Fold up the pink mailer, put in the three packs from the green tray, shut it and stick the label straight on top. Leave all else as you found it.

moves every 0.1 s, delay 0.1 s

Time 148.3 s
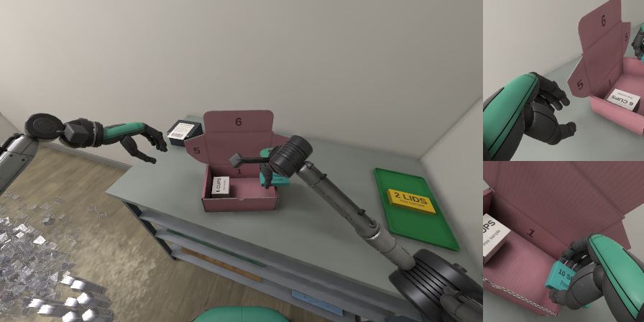C545 R516605342500600505497495600040t514517625i521572626m504572625r487572621l473568609e580594270 L441587347542591504452526416028t515475625i521432625m504431626r488431622l473429609e387576249 E500540

R447501508
R466501506
R487500502
hold
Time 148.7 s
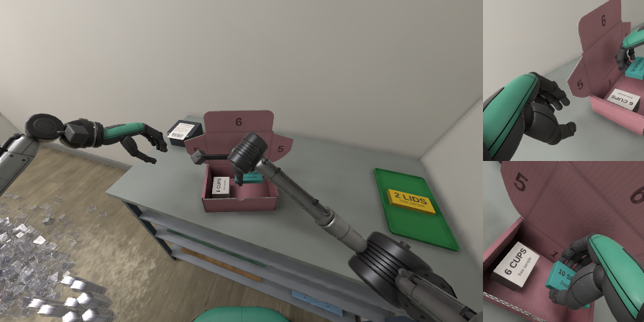C545 R501606344500600505497495600040t514517625i521572626m504572625r487572621l473568609e569593275 L441587347542591504452526416028t515475625i521432625m504431626r488431622l473429609e388576249 E500540

R502499499
Rt501513498m500496499r500499500
hold
R500503501
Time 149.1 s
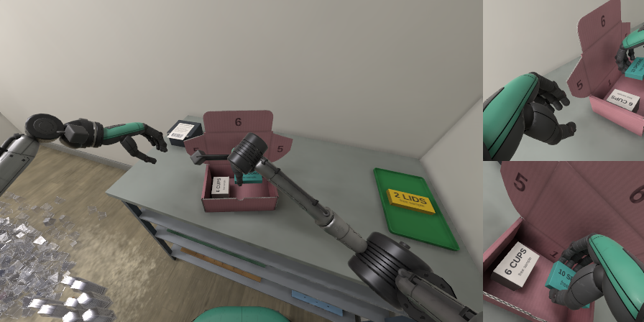C545 R501606344500600505497495600040t515517625i521572626m504572625r487572622l473568609e568594275 L441587347542591504452526416028t515475625i521432625m504431626r488431622l473429609e387576249 E500540

R501518504
R502535506
R502542505
R501538502e506506490
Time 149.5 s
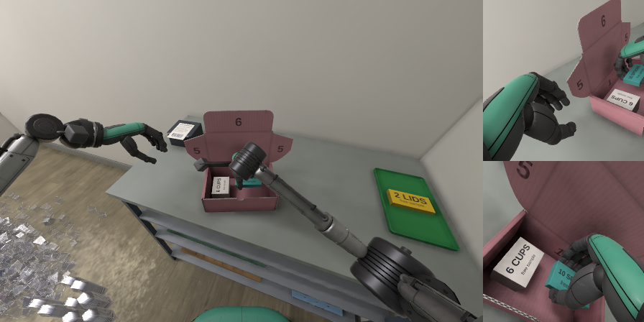C545 R501615346500600505497495600040t515517625i521572626m504572625r487572622l473568609e569595273 L441587347542591504452526416028t515475625i521432625m504431626r488431622l473429609e387576249 E500540

R500532500
R500526500
R500520499
R500515499
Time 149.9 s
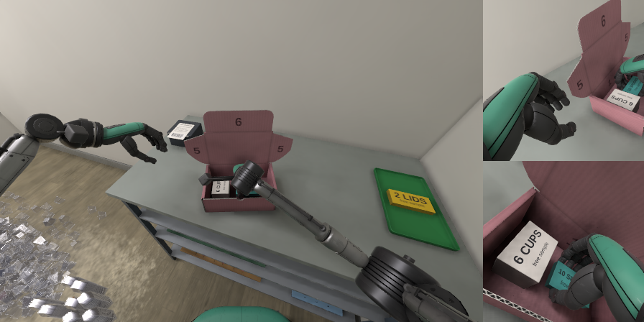C545 R502628346500600505497495600040t515517625i521572626m504572625r487572622l473568609e571597269 L441587347542591504452526416028t515475625i521432625m504431626r488431622l473429609e387576249 E500540

R500508500
hold
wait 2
Rt500506499i499496499m500498499r500499500
Rt500499500i500499500m500499500r500499500
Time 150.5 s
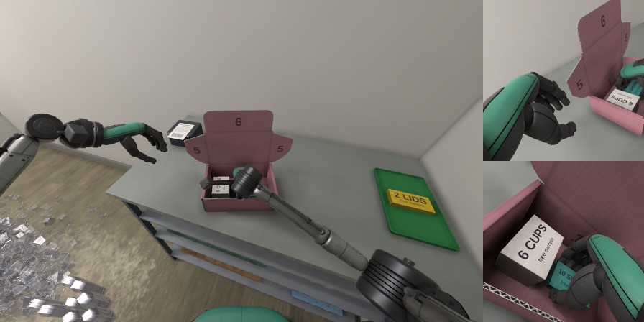C545 R501630346500600505497495600040t515516625i521572626m504572625r487572622l473568609e571598269 L441587347542591504452526416028t515475625i521432625m504431626r488431622l473429609e387576249 E500540

Ri500501500m500501500r500501500l500501500
Rt500498500i500502500m500502500r500502500l500502500
Rt500498500i500503500m500503500r500503500l500503500
Rt500497500i500503500m500503500r500504500l500504500
Rt500492500i500509500m500509500r500509500l500511500
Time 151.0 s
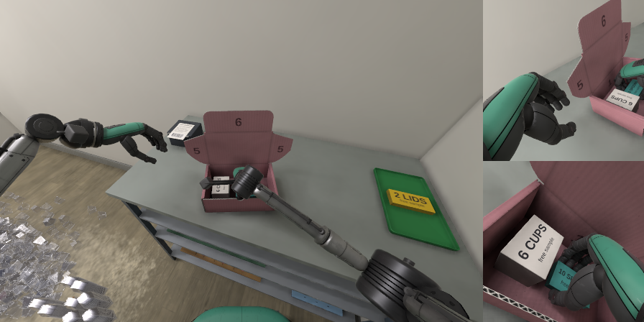C545 R501630346500600505497495600045t515515625i521575626m504575625r487575622l473570609e571598269 L441587347542591504452526416028t515475625i521432625m504431626r488431622l473429609e387576249 E500540

Rt500491500l500512500
hold
Rt501493500l500505500
Rl500503500
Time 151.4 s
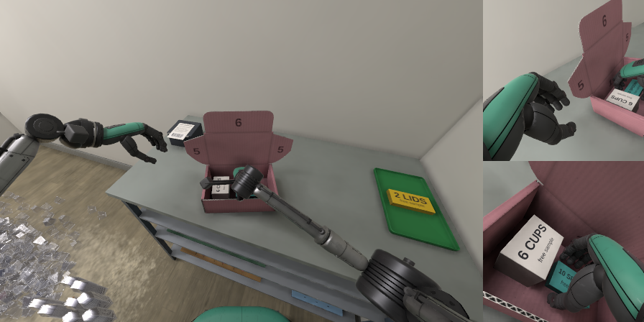C545 R502630346500600505497495600059t515509625i521583626m504583625r487583622l473583609e571598269 L441587347542591504452526416028t515475625i521432625m504431626r488431622l473429609e387576249 E500540

hold
R500500499
Rt500498500
Rt500499499
Rt500501499
R501499500
Rt500503500
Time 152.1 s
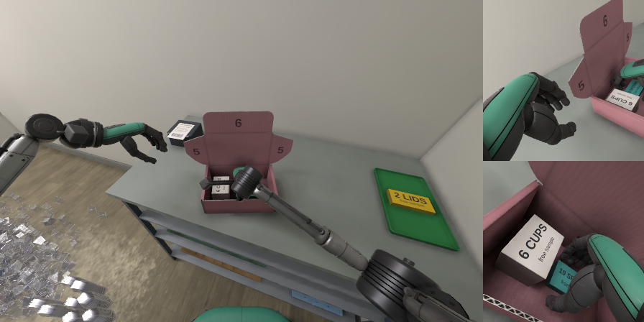C545 R501630346500600505497495600062t516506624i521583626m504583625r487583622l473585609e570598269 L441587347542591504452526416028t515475625i521432625m504431626r488431622l473429609e387576249 E500540

R500486500t499504501
R500465500
R500447499
R500441495t500501500e498488517
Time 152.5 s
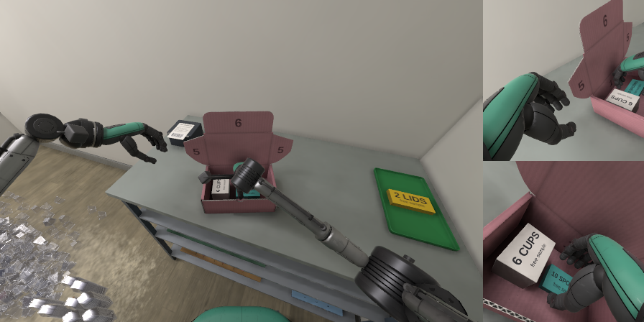C545 R502621346500600505497495600058t515510625i521583626m504583625r487583622l473585609e570597270 L441587347542591504452526416028t515475625i521432625m504431626r488431622l473429609e387576249 E500540

R512453491t500494500i500506500m500506500r500507500l500506499
R533474490t500489500i500511500m500511500r500512500l500510498
R551492490
R558497491
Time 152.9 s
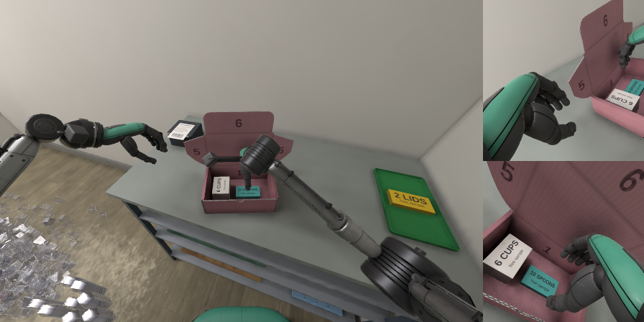C545 R513606342500600505497495600076t515502625i521592626m504592625r487593622l473594607e578594271 L441587347542591504452526416028t515475625i521432625m504431626r488431622l473429609e388576249 E500540

R559498491l500502499
R558499491
R558499491
R558498491e546483468
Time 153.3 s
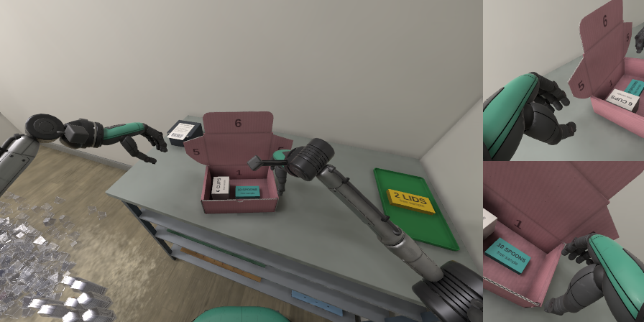C545 R536605339500600505497495600079t515499625i521594626m504594625r487595622l473594607e596592259 L441587347542591504452526416028t515475625i521432625m504431626r488431622l473429609e387576249 E500540

R546498492
R524499496
R506500499
Rl499502499
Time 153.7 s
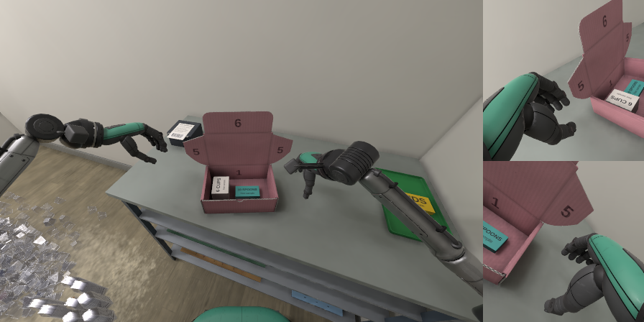C545 R548605336500600505497495600079t515499625i521594626m504594625r487595622l473594607e605587252 L441587347542591504452526416028t515475625i521432625m504431626r488431622l473429609e387576249 E500540

hold
hold
R504499502
R511498507501501500500e500501499
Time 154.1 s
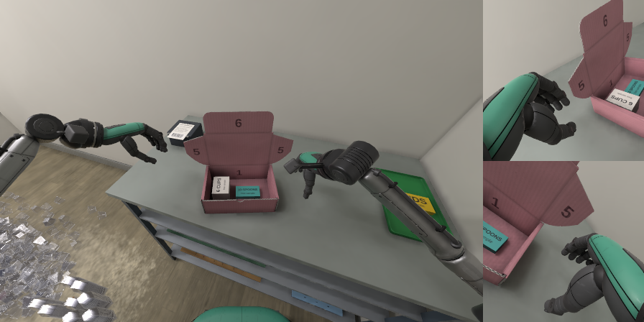C545 R548605337500600505497495600079t515499625i521594626m504594625r487595622l473592608e605587252 L441587347542591504452526416028t515475625i521432625m504431626r488431622l473429609e387576249 E500540

R523496515501502499500e498502498
R536495521501504498500e497504497
R550493526501505498500e497504496
R563495526501506498500e497506494
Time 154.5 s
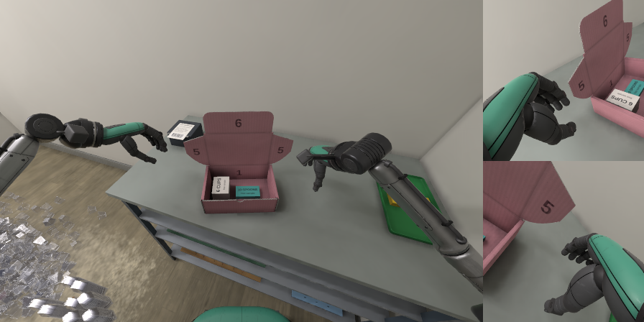C545 R559603343502600506501494600079t515499625i521594626m504594625r487595622l473592608e605588252 L441587347542591504452526416028t515475625i521432625m504431626r488431622l473429609e387576249 E500540

R576496524501507498500e497506493
R586498517501508499500e496506491
R592502508500509499500e496506489
R595506498500510500500e496506489
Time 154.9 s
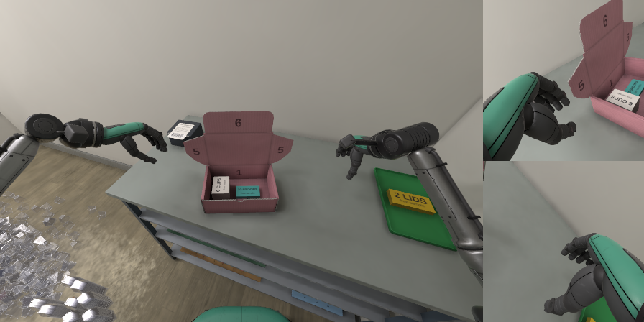C545 R595602351504600507512493599079t515499625i521594626m504594625r487595622l473592608e603591248 L441587347542591504452526416028t515475625i521432625m504431626r488431622l473429609e387576249 E500540

R593511489500510500500e496507489
R587515481500509501500e497507488
R577517475499508501500e497506489
R564517473499507501500e497505490
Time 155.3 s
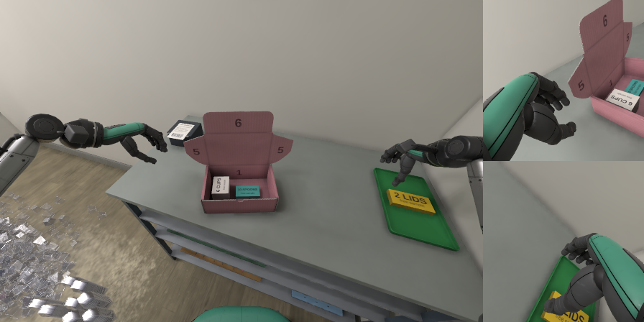C545 R630607344502600506524494597079t515499625i521594626m504594625r487595622l473592608e602593244 L441587347542591504452526416028t515475625i521432625m504431626r488431622l473429609e387576249 E500540

R549515475500505500500e497504492
R534511481500504500500e498502493
R519507489e499501496
R508503495
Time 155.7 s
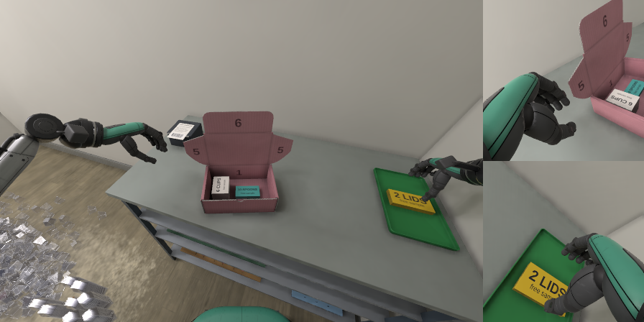C545 R645612336501600505530495595079t515499625i521594626m504594625r487595622l473592608e601594241 L441587347542591504452526416028t515475625i521432625m504431626r488431622l473429609e387576249 E500540

hold
hold
hold
hold
R499515499500502500500t500502500i500499500m500499500r500498500l499502499
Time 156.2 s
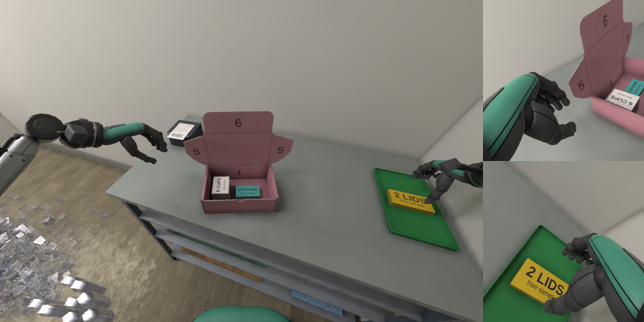C545 R645613336501600505530495595079t515499625i521594626m504594625r487595622l473592608e601594241 L441587347542591504452526416028t515475625i521432625m504431626r488431622l473429609e387576249 E500540

R498530498500503500500t500503500i499500500
R497536498t500501500i500500499
R499528499500501500500t500502500i500500499m500499500
R500524499t500506500i500497500m500498500
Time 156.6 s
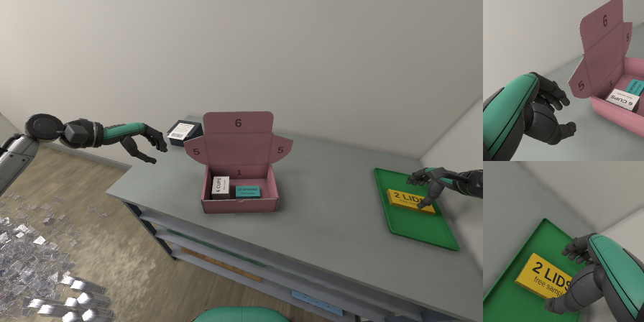C545 R645623335501600505532495595077t515501625i521593625m504593625r487593622l473591609e598597239 L441587347542591504452526416028t515475625i521432625m504431626r488431622l473429609e387576249 E500540

R500521499t500501500i500499500m500499500
R500514500t500498500
hold
hold
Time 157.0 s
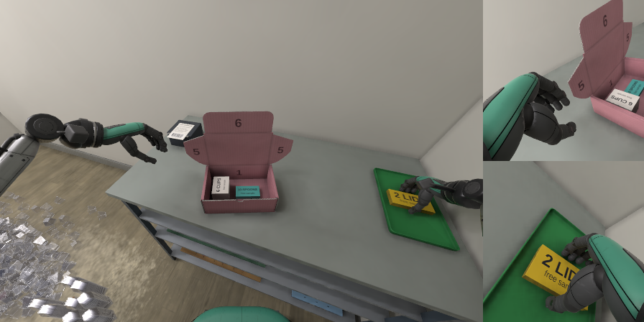C545 R645630336502600505532495594074t515503625i521592625m504592625r487593622l473591609e597598238 L441587347542591504452526416028t515475625i521432625m504431626r488431622l473429609e387576249 E500540

Rt500501500i500496500m500497500r500498500l500497501
Rt500503500i500494500m500495500r500496500l500495501
Ri500494500r500496500l499496500
Rt500503500i500494500m500495500r500495500l499499499
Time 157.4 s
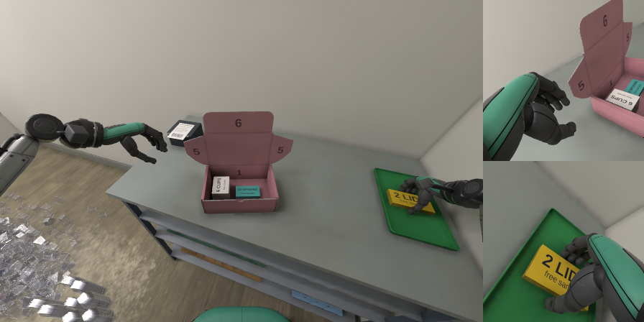C545 R645630335501600505532495594069t515503625i521587625m504588625r487590622l474584611e597598238 L441587347542591504452526416028t515475625i521432625m504431626r488431622l473429609e387576249 E500540

Rt500504500i500494500m500495500r500495500l499502499
R500501500i500494500m500495500r500495500l499503498
Rt500504500i500495500m500495500r500495500l499508498
Rt500505500i500495500m500495500r500495500
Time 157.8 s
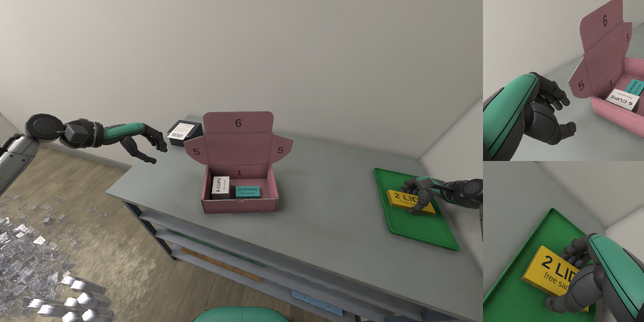C545 R645630335501600505532495594062t515504624i521581625m504583625r487585622l473583611e597598238 L441587347542591504452526416028t515475625i521432625m504431626r488431622l473429609e387576249 E500540

Ri500495500m500495500r500495500
Rt500505500i500495500m500495500r500495500
Rt501500500i500501500m500495500r500495500
Rt500503500i500499500m500499500r500493500
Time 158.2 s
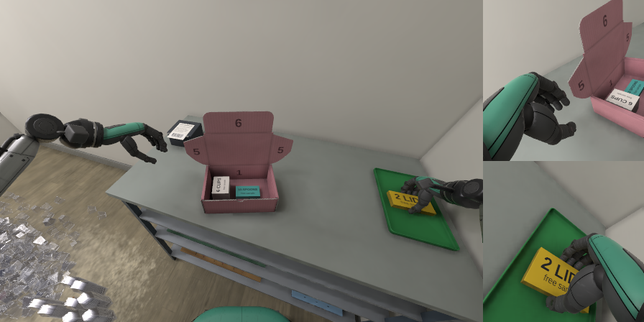C545 R645630335502600505532495594057t515505624i521577625m504578626r487579622l472590609e597598238 L441587347542591504452526416028t515475625i521432625m504431626r488431622l473429609e387576249 E500540

Rt501508500i500498500
Rt501514500i500494499m500499499r500499500
Rt501515500m500498499r500498499
Rt500515499i500494499m500496499
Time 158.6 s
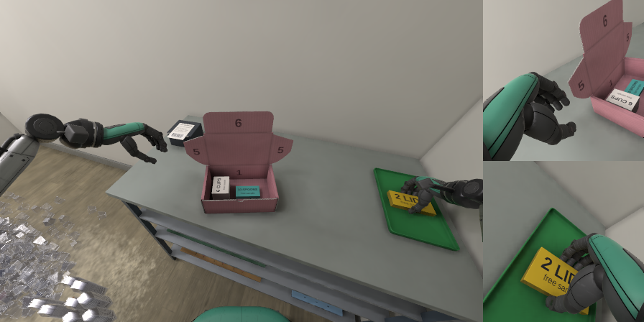C545 R645630335502600505532495594056t515506624i521576625m504577625r487577622l472590609e597598238 L441587347542591504452526416028t515475625i521432625m504431626r488431622l473429609e387576249 E500540

Rr501498499
Rt500514500
hold
Rr500499500
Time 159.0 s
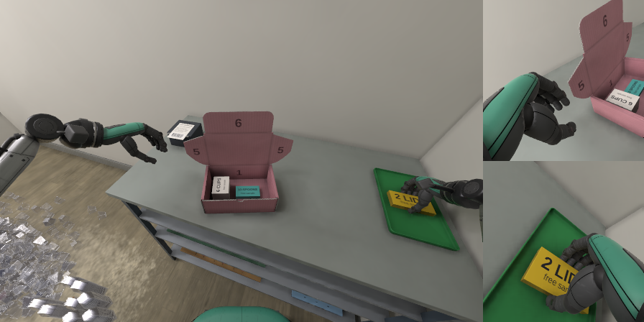C545 R645630335502600505532495594055t515506624i521576625m504577625r488577621l472591609e597598238 L441587347542591504452526416028t515475625i521432625m504431626r488431622l473429609e387576249 E500540

R500492500
R500475500
R501457500
R500447500
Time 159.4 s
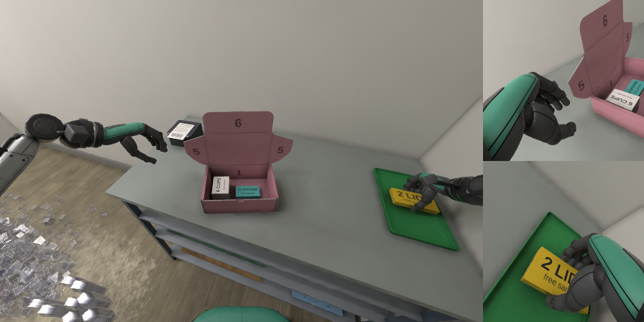C545 R645621335502600505532495594055t515507625i521576625m504577625r487577622l472591609e598597239 L441587347542591504452526416028t515475625i521432625m504431626r488431622l473429609e387576249 E500540

R492452500
R477465500500498500500
R462481500500496500500
R450492500499494500500t499513499
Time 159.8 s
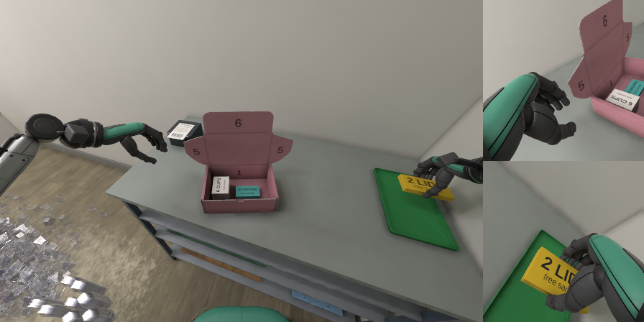C545 R637607335502600506530494595055t515507625i521576625m504577625r487577622l472591609e600596239 L441587347542591504452526416028t515475625i521432625m504431626r488431622l473429609e387576249 E500540

R445497499499494500500
R443498500500494501500
R444499501500494501500e483511498
R445499505500493501500
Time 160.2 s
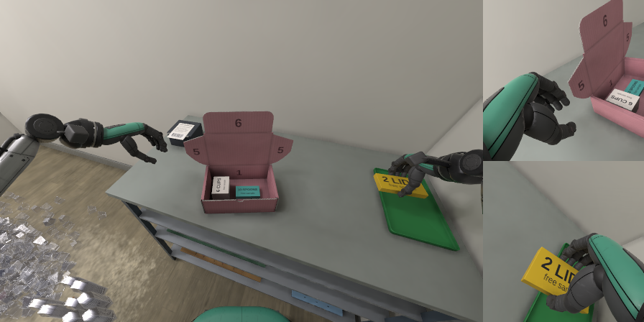C545 R615606336502600505522495597055t515507624i521576625m504577625r487577622l472591609e594600237 L441587347542591504452526416028t515475625i521432625m504431626r488431622l473429609e387576249 E500540

R446499510500493500500
R447498517500493500500
R448499520500494501500
R447498519500494501500
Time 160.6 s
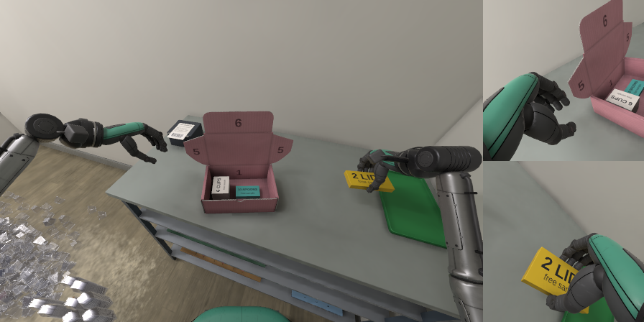C545 R593605341501600505513495599055t515507624i521576625m504577625r487577622l472591609e590601242 L441587347542591504452526416028t515475625i521432625m504431626r488431622l473429609e387576249 E500540

R446499517500494500500
R446498515500494500500
R447499506500494501500
R449499491500495501500
